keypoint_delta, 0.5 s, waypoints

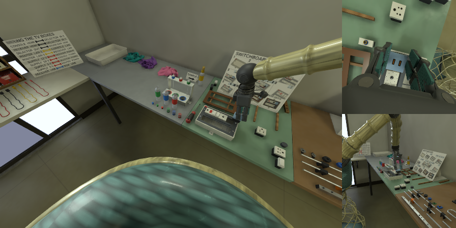R 388 481 390, 29 94 -17, -56 2 -83, 43. Base. Camera 601, 0 77 63, 100 0 0

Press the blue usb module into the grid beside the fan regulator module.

R483517509493500496506501511 B500500500
